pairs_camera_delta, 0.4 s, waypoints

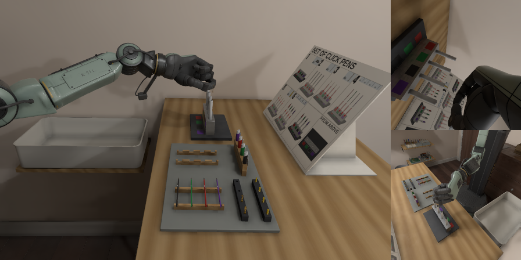R 59 -132 833, 87 45 -20, 41 -43 81, 0, tips 22 46 129, 25 63 131, 8 53 76, -13 51 68. Camera 1225, 3 -90 -43

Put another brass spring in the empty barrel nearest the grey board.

position x=-6 y=+2 z=+35 rotation rx=-0.7 ry=-0.4 rz=-1.5 grip=+1 thumb thumb_x=+1 thumb_y=+5 thumb_z=-3 index index_x=+1 index_y=-5 index_z=-3 middle middle_x=+0 middle_y=+0 middle_z=+0 ring ring_x=+0 ring_y=+0 ring_z=+0
